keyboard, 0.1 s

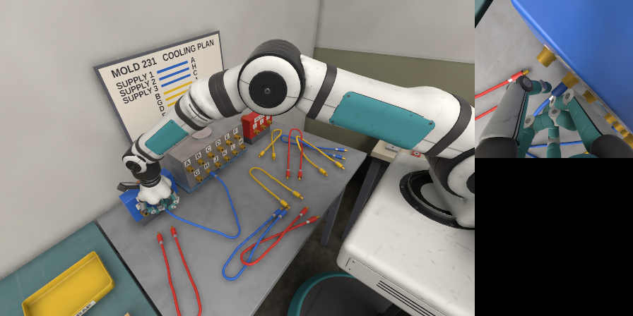R -312 595 484, -9 99 11, 78 0 62, 28, tips 0 -20 145, -13 4 120, 13 18 147, -14 19 147, 20 7 92. Base. Camera 678, -6 63 77, 100 9 0

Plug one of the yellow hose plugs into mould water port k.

> d1 r1
